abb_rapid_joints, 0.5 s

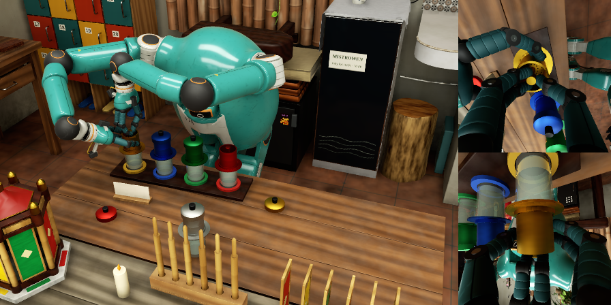R joints 109 63 -93 92 149 -94 154, 366 -140 888, -80 30 -52, -34 -94 -1, 48, tips 0 -33 145, 12 33 146, -12 32 147. L joints 124 19 -70 95 -83 93 -87, 357 -138 922, 1 -1 -100, -98 18 -1, 2, tips 0 9 145, 12 -11 146, -12 -10 146. Torso joints 386. Base. Camera 1423 823 1723, -74 -41 -54, -47 88 -2
T_ROB_R: MoveAbsJ [108.9,62.9,-92.6,91.9,149.3,-94.3,153.8], vmax, fine, tool0;
T_ROB_R: g_MoveTo 48.4;
T_ROB_R: Set_thumb [0.0,-32.7,145.0];
T_ROB_R: Set_index [11.5,33.1,146.3];
T_ROB_R: Set_middle [-11.5,32.4,146.5];
T_ROB_L: MoveAbsJ [124.0,18.7,-70.1,95.3,-83.3,93.4,-86.5], vmax, fine, tool0;
T_ROB_L: g_MoveTo 2.0;
T_ROB_L: Set_thumb [0.0,8.6,144.7];
T_ROB_L: Set_index [11.5,-10.8,145.9];
T_ROB_L: Set_middle [-11.5,-10.2,145.5];
Set_torso [385.6];
Set_base [0.0,0.0,0.0];

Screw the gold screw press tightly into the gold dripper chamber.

T_ROB_R: MoveAbsJ [108.8,63.0,-92.6,91.9,149.2,-94.2,153.6], vmax, fine, tool0;
T_ROB_R: g_MoveTo 33.9;
T_ROB_R: Set_thumb [0.0,-3.0,134.3];
T_ROB_R: Set_index [11.5,8.5,139.5];
T_ROB_R: Set_middle [-11.5,8.2,139.6];
T_ROB_L: MoveAbsJ [121.9,18.4,-67.9,95.0,-84.9,95.9,-150.6], vmax, fine, tool0;
T_ROB_L: g_MoveTo 0.0;
T_ROB_L: Set_thumb [0.0,-17.7,128.6];
T_ROB_L: Set_index [11.5,9.7,135.7];
T_ROB_L: Set_middle [-11.5,8.7,136.5];
Set_base [0.0,-0.1,0.0];
